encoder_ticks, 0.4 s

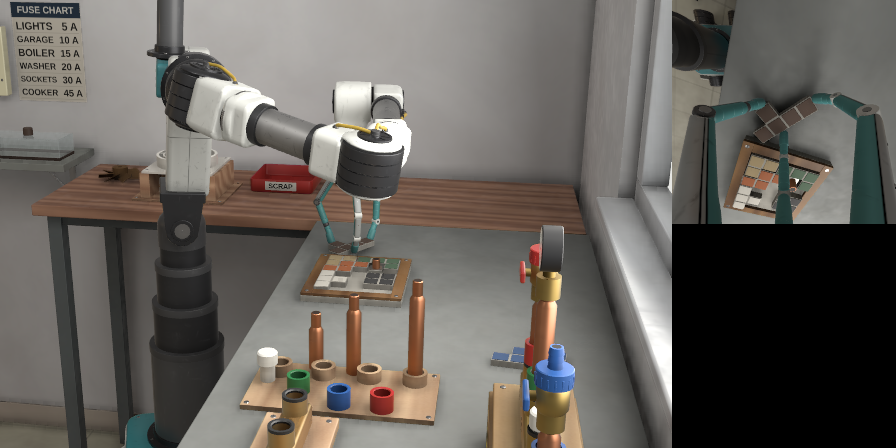R joints 78 51 -77 130 -98 97 -73, 342 -131 23, 0 0 -100, 88 -48 0, 72, tips 0 -39 200, 46 27 200, -30 17 201. Torso joints 316. Base. Camera -22 -1926 645, 17 94 -30, 98 -18 0
2933,2625,1170,3530,938,3150,1213,72,0,-39,200,46,27,200,-30,17,201,316,0,0,2048

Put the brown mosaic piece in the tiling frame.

2958,2621,1191,3530,978,3173,1219,57,0,-32,199,40,22,200,-24,11,199,316,0,0,2048
